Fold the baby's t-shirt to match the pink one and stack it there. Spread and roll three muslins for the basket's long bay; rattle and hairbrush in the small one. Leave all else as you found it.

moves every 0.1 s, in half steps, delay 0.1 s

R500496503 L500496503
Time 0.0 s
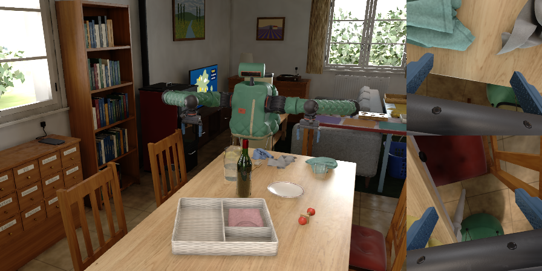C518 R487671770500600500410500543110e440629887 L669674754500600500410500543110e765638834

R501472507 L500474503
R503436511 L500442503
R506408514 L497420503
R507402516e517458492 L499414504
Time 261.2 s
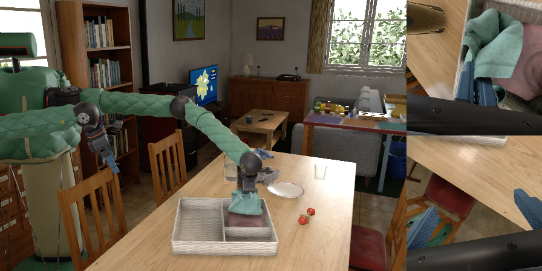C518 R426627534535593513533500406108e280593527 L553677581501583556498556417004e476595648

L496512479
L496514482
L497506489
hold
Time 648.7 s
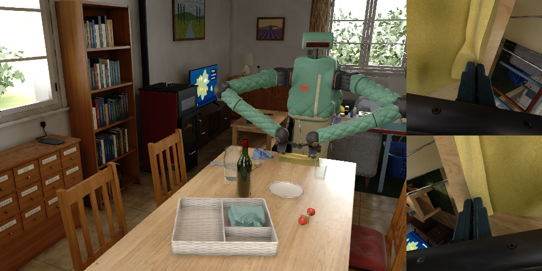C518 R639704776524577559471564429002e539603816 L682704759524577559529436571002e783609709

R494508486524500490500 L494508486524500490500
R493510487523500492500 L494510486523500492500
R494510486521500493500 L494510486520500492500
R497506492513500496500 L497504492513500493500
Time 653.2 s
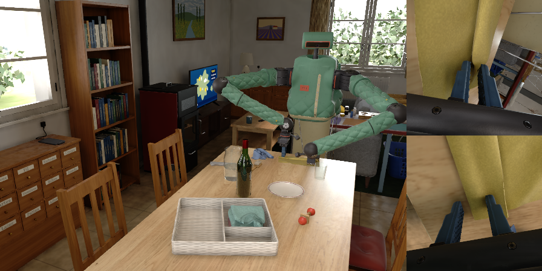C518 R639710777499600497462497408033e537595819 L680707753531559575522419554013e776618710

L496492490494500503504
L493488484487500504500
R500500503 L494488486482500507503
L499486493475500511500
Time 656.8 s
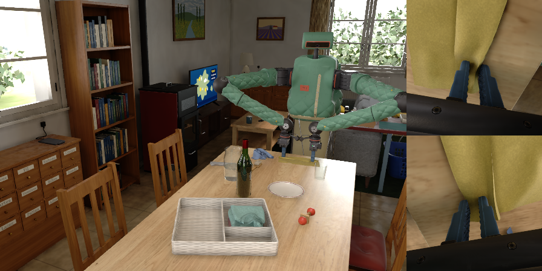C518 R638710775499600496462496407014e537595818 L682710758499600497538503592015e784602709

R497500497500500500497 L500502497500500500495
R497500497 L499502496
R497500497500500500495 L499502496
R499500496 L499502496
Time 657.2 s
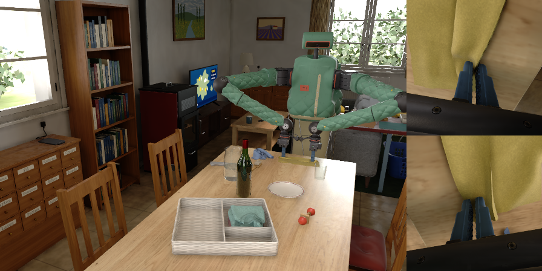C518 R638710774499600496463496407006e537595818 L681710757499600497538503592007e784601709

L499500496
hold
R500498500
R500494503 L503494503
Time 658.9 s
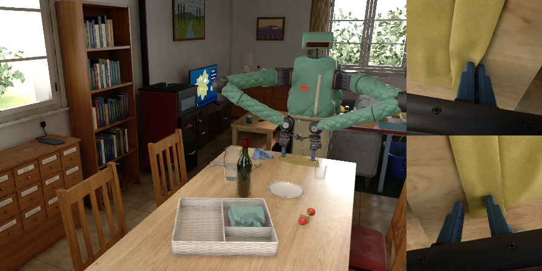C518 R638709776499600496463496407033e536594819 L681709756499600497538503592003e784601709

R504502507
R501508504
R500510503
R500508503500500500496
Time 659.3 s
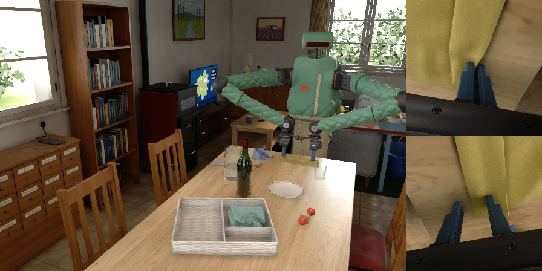C518 R639709777499600497463496407033e537595819 L681709756499600497538503592003e784601709

R500504500
R499502499500500500492
R499502499
R499502499500500500495
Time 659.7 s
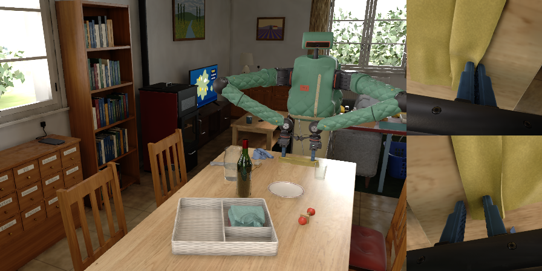C518 R639710776499600496463496407025e537596819 L681709756499600497538503592003e784601709

R497502497
R499502499500500500496
R500502497
R500502497500500500496
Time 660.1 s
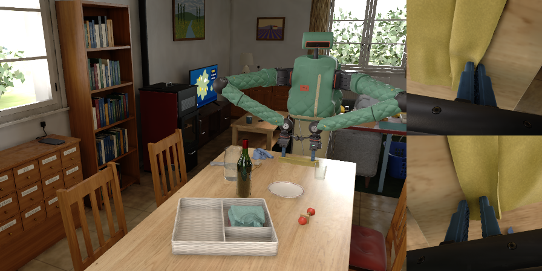C518 R639710775498600496463496407016e537596819 L681709756499600497538503592003e784601709

R497502497
R497502497501500499497
hold
R499502499500502500497
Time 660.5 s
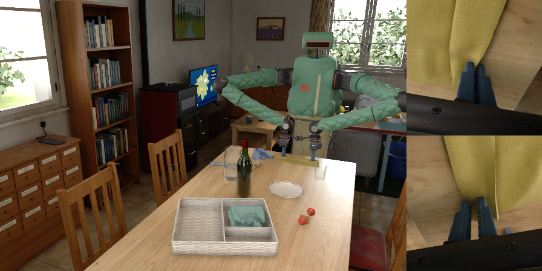C518 R638710775498600496463496407010e537596819 L681709756499600497538503592003e784601709

R499502496
R499502496500500500500
hold
R499502499
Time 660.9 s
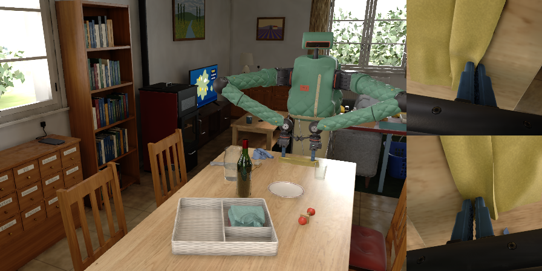C518 R638710774499600497462496407006e537595819 L681709756499600497538503592003e784601709

R499500499
hold
R500494503500500500495e501492496
R503490506
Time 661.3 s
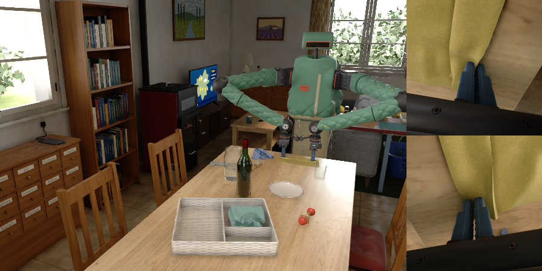C518 R638710773499600497462497407005e537595819 L681709756499600497538503592003e784601709

R503490506
L500496503
hold
hold
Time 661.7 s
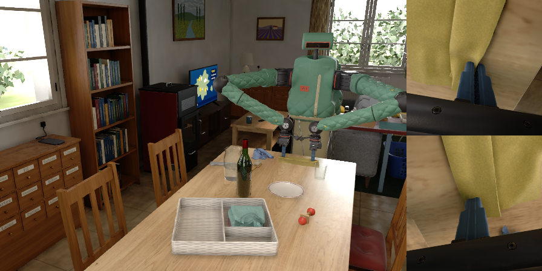C518 R638709774499600497462497407000e537594818 L681709756499600497538503592003e785601709

hold
hold
R503498506496500501510
R504496510494500503520
R504496510494500503500
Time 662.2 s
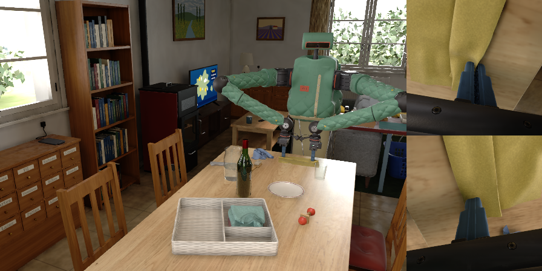C518 R638709774498600495462495407000e537594818 L681709756499600497538503592003e784601709

R504496510494500503530
R504496510493500501500
R504496510
R501502507496500501500
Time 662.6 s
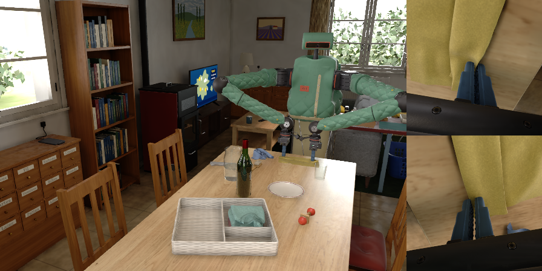C518 R639708776497600491463491408005e537595819 L681709757499600497538503592003e784601709

R501506504499500501500
R501508501
R500506500
hold
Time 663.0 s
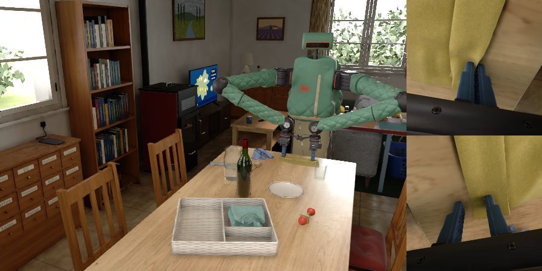C518 R639710777496599490463490408030e537596819 L681709756499600497538503592003e784601709

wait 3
R500500503
R500500503500500500496
R500500500499500501500
R499500499499500501492
R499500496
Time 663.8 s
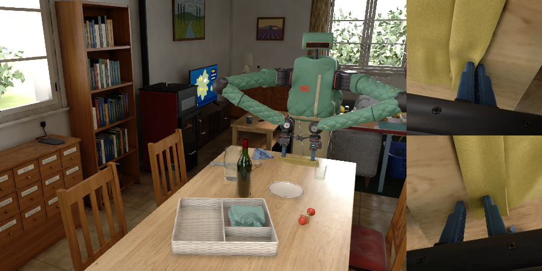C518 R639710776496599490463489408022e537596819 L681709757499600497538503592003e784601709

R499500496497500500495
R499500496
R497500497499500501496
R497500494
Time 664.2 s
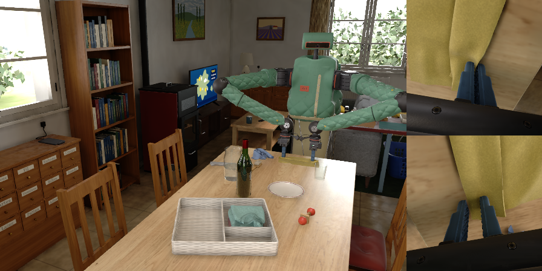C518 R639710776496599489462489408018e537596819 L681709757499600497538503592003e784601709

R499500496499500501497
hold
hold
hold
R500494503503500497505
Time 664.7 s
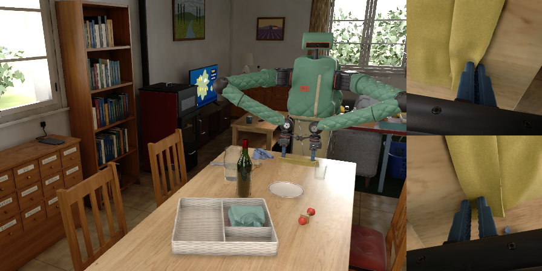C518 R638710775495599489462488408011e537596818 L681709757499600497538503592003e784601709

R501486504507500496519 L501496501
R503474506510500496500 L501486501503500500500
R504466507510500496503 L500478503504500499500e499484499
R503470506 L500476503504500499500
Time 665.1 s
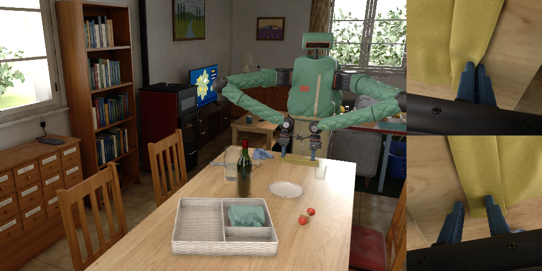C518 R638709775497600492462492408030e536594819 L681709756499600498538503592003e785601709

R501478504504500499500 L500478503
R501484501 L500482500
R500486500 L500482500
R501490501
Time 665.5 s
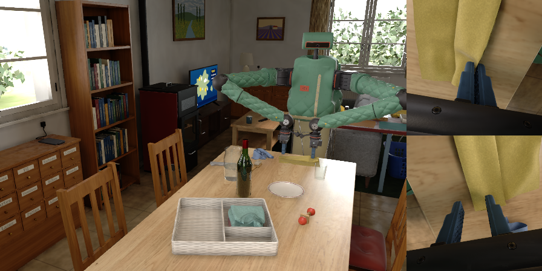C518 R639703775499600497462497407032e536591820 L681704756500600500538500593003e785597709

R500494503500500500503
hold
hold
hold
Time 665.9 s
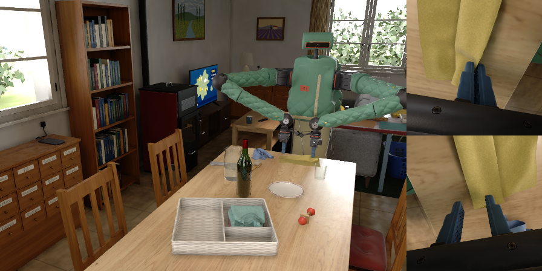C518 R638702775499600497462497407032e536590820 L681703756500600500538500593003e786597709

hold
R501498501
Re504494493
hold
hold
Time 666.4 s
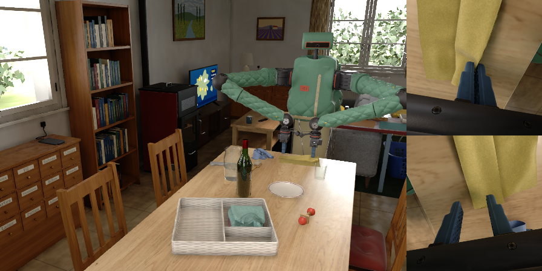C518 R638702775499600497462497407035e536589820 L681703756500600500538500593003e786597709

hold
R506506500499500501500 L500490500
R511514497 L500486500
R516516496497500500500 L500484500
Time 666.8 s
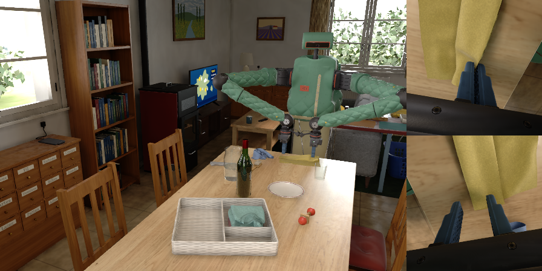C518 R639703775498600497462496408035e536590819 L681702756500600500538500593003e786596709

R514516494 L500486500
R510520499497500500500 L500488500
R504522501
R500518503 L500498503
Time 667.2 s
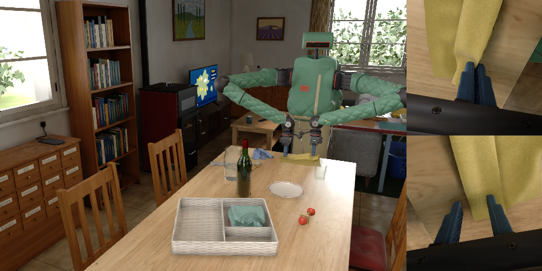C518 R642708774498600495462495408035e538593816 L681700756500600500538500592003e786595709

R499512501500500500494
R499506499
R500500497499500501490
R499498499
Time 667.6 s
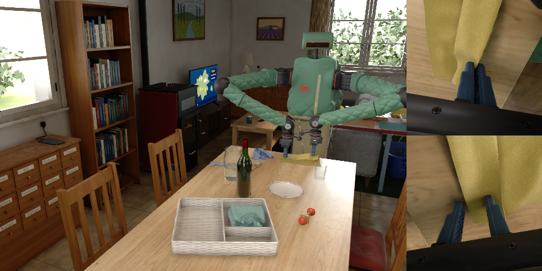C518 R641710774498600495462495408030e539596816 L681700756500600500538500592003e786595709

R499498499500498500495
R499498499
R499498499500500500496
R499500499
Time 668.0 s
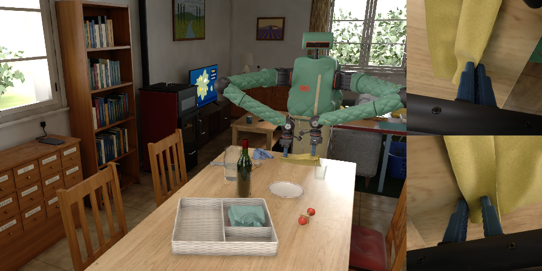C518 R641710773498600495463495407020e539595815 L681700756500600500538500592003e786595709

R499500496500500500495
hold
R499500499
R499500499
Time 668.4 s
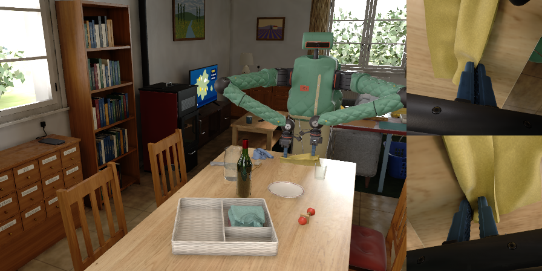C518 R641710772498600495463495407012e539595815 L681700756500600500538500592003e786595709

hold
hold
hold
R500500500500500500497
R500500500500500500496
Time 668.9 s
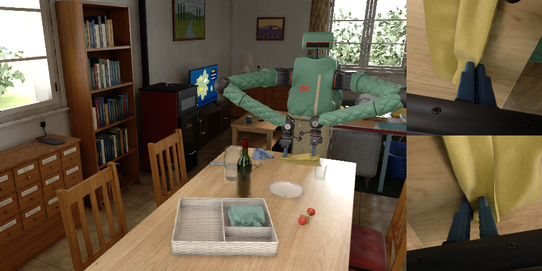C518 R641710772498600495463495407012e539595815 L681700756500600500538500592003e786595709

R500500500
R499500499500500500497
hold
hold
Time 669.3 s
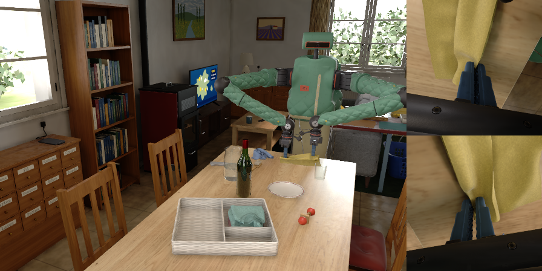C518 R640710771498600495463495407006e539595815 L681700756500600500538500592003e786595709

R499502499
hold
hold
R499500501
R499494501 L500500503
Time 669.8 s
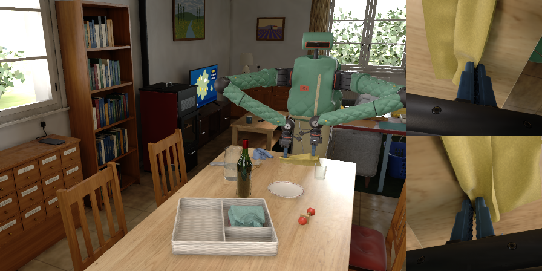C518 R640710771498600495463495407007e539595815 L681700756500600500538500592003e786595709

R499488504503500500500 L500504503
R499484507504500499500 L500508503
R499482507506500497500 L501508504
R499476510 L501508504
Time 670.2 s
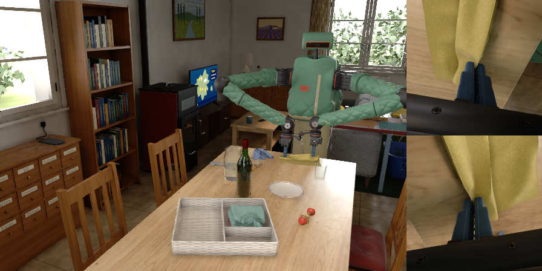C518 R640708771498600497463496407003e538594816 L681701756500600500538500593003e786596709

R501470513504500499500e496484504 L501508504
R501478510e500484500 L501506504
hold
hold
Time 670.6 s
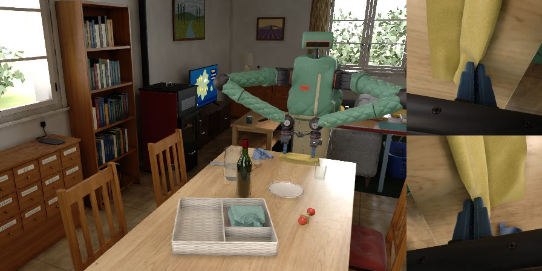C518 R640703773500600500463500407003e538590817 L681703756500600500538500592003e786597709

L500496500
hold
hold
R500492503 L501492501
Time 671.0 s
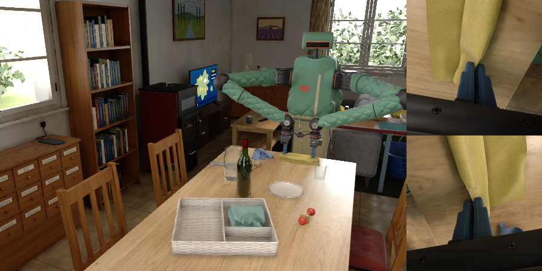C518 R640703773500600500463500407003e538590817 L681703756500600500538500592003e786597709

R500486503 L501484501
R500474500 L500474500
R499464499 L497464500e499476499
R496452496 L494452497
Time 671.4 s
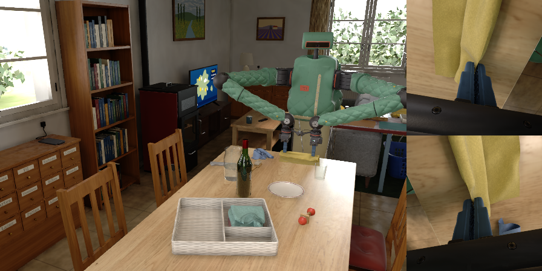C518 R640699773500600500463500407003e537588818 L681700756500600500538500593003e787596709

R493442493 L493442493
R489432489 L489432489
R482426487e493456521 L482426487500498500500
R466422480500498500500e486452534 L467422484e477458500
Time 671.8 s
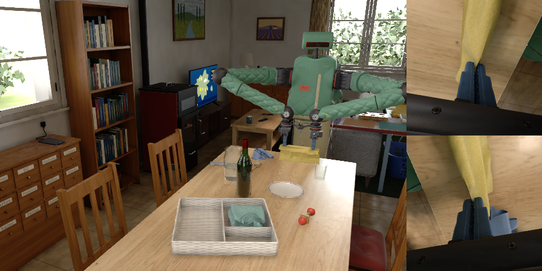C518 R638689771500600500463500407003e536581821 L679689754499600500538500593003e788588709

R452422475500496500500e480456545 L453422482499496499500e466454494
R441440477500496500500e479470547 L443440483499494499500e452468494
R435460480500496500500e480484545 L438460486500494500500e448484493
R429476480500494500500e479496547 L431476487500496500500e435494491
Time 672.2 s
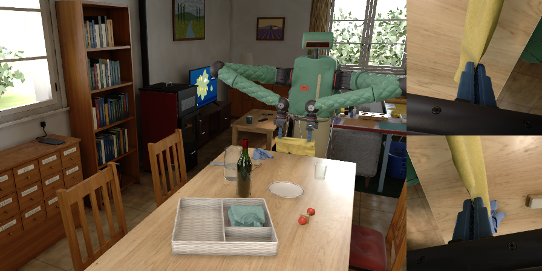C518 R629674766500600500465500406003e531571831 L670674750500600500535500594003e782579709

R426484480500494500500e479502547 L428484490500496500500e431500490
R421490486500496500500e479506547 L422490493500494500500e425506493
R414492487499496501500e479506549 L419490496e419508496
R411492490499496501500e480508548 L415492497499496501500e415508500
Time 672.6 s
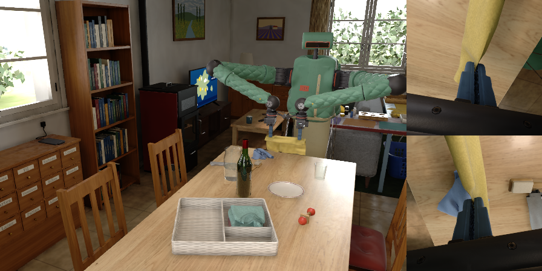C518 R612670762500600500468500405003e526570842 L654670748500600500532500595003e767577707

R409492491501494501500e482510547 L412494500499494501500e415510500
R409494491501494501500e484510544 L411494499500494500500e411512501
R412496491499496501500e486510540 L414496499500494500500e414514507
R412496491499496501500e489512537 L414498499e417516507
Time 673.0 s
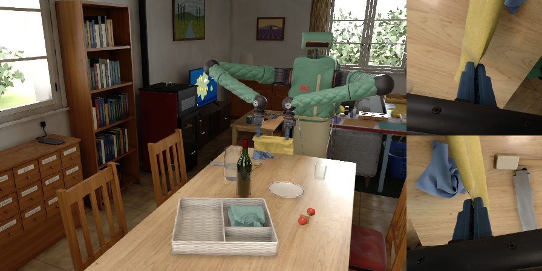C518 R590670759500600500473500404003e522571855 L633669747501600500528500596003e749577707

R415496491500496500500e490512530 L415498500500496503500e417518513
R415498491500496500500e493512524 L417500499500496503500e419518513
R412502491500496503500e493514521 L417502499499494501500
R414508493500494503500e496514513 L415506500499494501500
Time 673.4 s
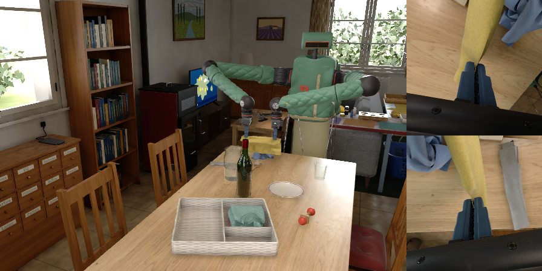C518 R573670758501600500475500403003e519572865 L616670747500600500525499597003e732579710

R414510493 L415510500
R417512496500496500500 L419514501499496501500
R418514497500496500500 L421516503
R424518500499496501500e497516503 L425516507499496501500e421530531
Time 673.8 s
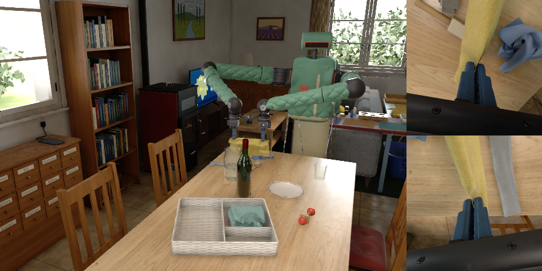C518 R552673756501600500479500402003e518575870 L595673747501600500521500598003e715583714

R429518503499496501500e499512499 L431520510501496501500e422530532
R442524504 L442526510499496501500
R455528506499498501500 L456530507499498501500
R466528506 L467528507
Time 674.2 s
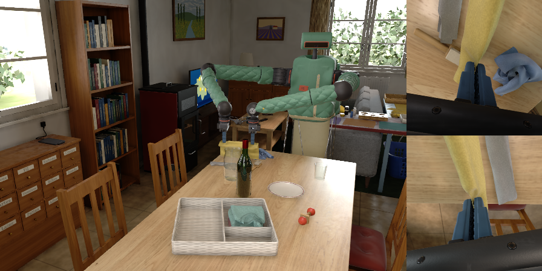C518 R537679756501600500481500402003e517578874 L581679748501600500519500598003e701587720

R475524506 L475526508501498501500
R484516504 L486516506
R493508504501498501500 L493508504
R500502503 L499502504
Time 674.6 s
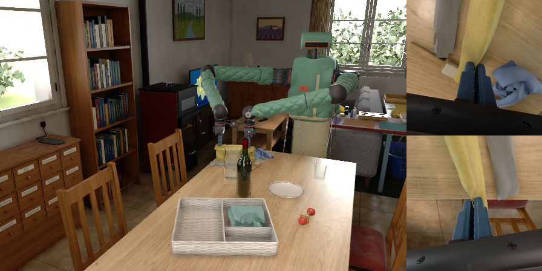C518 R532684757500600500482500402003e516581875 L576684749500600500518500598003e695593723

hold
R501496501
hold
hold
hold
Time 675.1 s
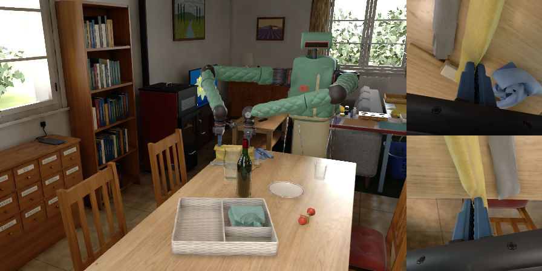C518 R531684757500600500483500401003e516581874 L575684750500600500518500598003e695593723

R504496501 L503496500
R506494500 L504496499
hold
L504496501
